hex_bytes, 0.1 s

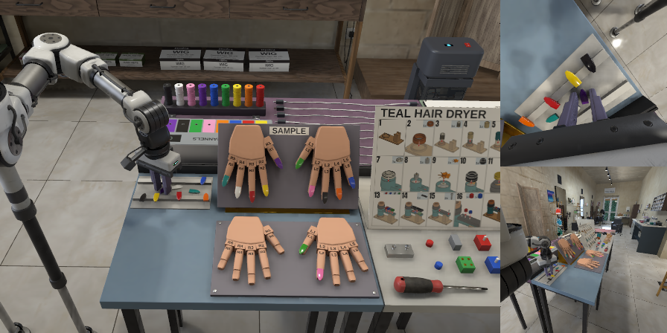R -220 788 858, 1 100 0, -87 0 48, 22. Base. Camera 1665, 1 64 77, 100 -2 0

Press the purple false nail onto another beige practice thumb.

800800800800800800FFF800800800
